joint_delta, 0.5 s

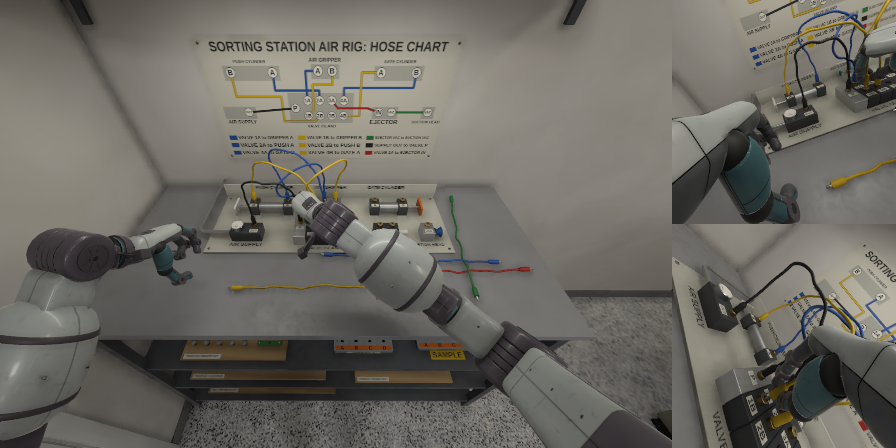R joints 42 19 -51 106 2 -61 15, 714 72 96, 51 -9 -86, 70 62 35, 0, tips 18 49 152, 36 71 156, 8 62 152. L joints 3 35 14 126 45 -79 20, 527 364 115, 7 -26 -96, -100 -5 -6, 35, tips 23 -20 140, 23 -96 141, 9 -54 92. Torso joints 563. Base. Head 0 45. Camera 117 0 666, 71 0 -71, 0 -100 0

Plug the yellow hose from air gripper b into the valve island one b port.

R500499500494500505500500t506519493i496485494m500495498 L501500499499500500500501t499500500i499499500m500501500 B500500500
